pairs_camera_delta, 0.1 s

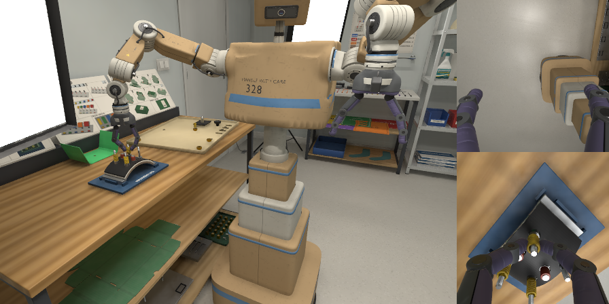R -408 -17 1064, 2 92 38, 97 -11 21, 10, tips 0 -13 145, 0 14 146. L 326 -43 619, 2 92 38, -90 -16 42, 126, tips 0 75 146, 0 -74 147. Base. Camera 485, -2 -93 -38

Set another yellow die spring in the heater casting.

R: position x=+1 y=+5 z=+2 rotation rx=-0.1 ry=+0.0 rz=+0.0 grip=-10 thumb thumb_x=+0 thumb_y=+12 thumb_z=-5 index index_x=+0 index_y=-18 index_z=-8 | L: position x=+0 y=+0 z=+0 rotation rx=+0.1 ry=+0.0 rz=+0.0
